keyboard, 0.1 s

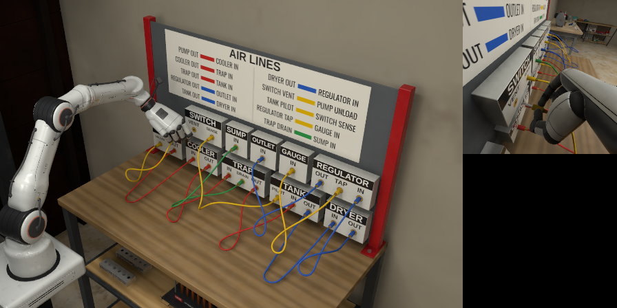R -194 1039 1797, 31 89 33, 72 1 -69, 0, tips 27 51 155, 26 80 157, 9 64 89, -15 62 79, -31 59 72. Base. Camera 1251, 0 53 85, 100 0 0

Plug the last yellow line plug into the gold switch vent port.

> d2 w2 q1
